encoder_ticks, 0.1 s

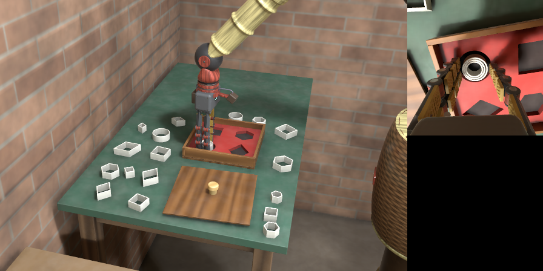R joints -1 43 27 69 0 41 2, 715 16 843, 0 0 -100, 0 -100 0, 50. Torso joints 281. Base. Camera 269 1236 1601, 30 -81 -50, -93 -36 2
2033,2540,2359,2828,2045,2512,2067,50,281,0,0,2048

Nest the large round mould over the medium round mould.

2032,2534,2357,2831,2045,2517,2068,49,281,0,0,2048
